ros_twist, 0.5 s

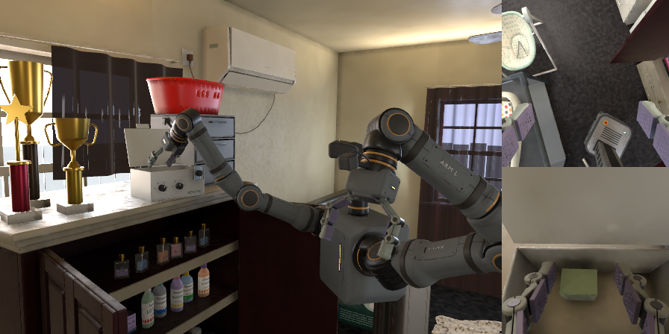R 648 -352 629, 42 -62 -66, -84 -55 -2, 66. L 304 464 554, 39 19 -90, 48 -88 2, 106. Camera 604 1057 762, -20 -97 -11, -98 20 1

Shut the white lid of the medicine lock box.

right_twist: {linear: {x: -0.092, y: -0.050, z: 0.076}, angular: {x: -0.26, y: -0.30, z: -0.19}}
right_gripper: {position: 0.083}
left_twist: {linear: {x: 0.001, y: 0.000, z: 0.000}, angular: {x: 0.00, y: 0.00, z: 0.00}}
left_gripper: {position: 0.106}
